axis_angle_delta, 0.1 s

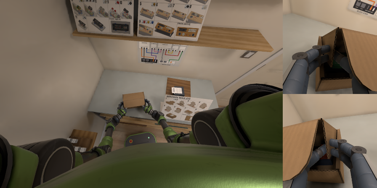R 489 -114 107, 95 15 -26, 11 -98 -17, 0, tips 0 -9 145, 12 6 146, -12 7 146. L 499 97 110, 94 -25 -25, -21 -96 17, 0, tips 0 8 145, 12 -7 145, -12 -7 146. Base. Camera 94 -12 1030, 46 -8 -88, -18 -98 0

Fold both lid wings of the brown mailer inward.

right position: 0.0 0.1 0.0; rotation: -0.45 0.34 0.83 0.3; thumb: 0.0 1.5 -0.7; index: 0.0 -1.0 -0.3; middle: 0.0 -1.0 -0.4
left position: 0.1 0.0 0.0; rotation: -0.58 -0.10 0.81 0.3; thumb: 0.0 -1.5 -0.8; index: 0.0 1.0 -0.3; middle: 0.0 1.2 -0.5
base: 0.0 0.0 0.0
